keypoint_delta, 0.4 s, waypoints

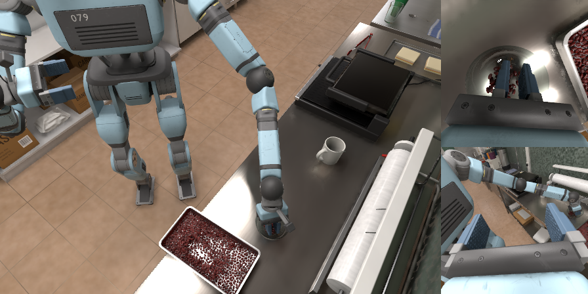R -398 491 585, 90 7 43, 43 5 -90, 94. L 175 976 379, 10 91 -39, -97 0 -24, 18. Camera 1023, 0 80 60, 100 0 0

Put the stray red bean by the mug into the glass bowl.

R500500500 L497444508440499483559499512
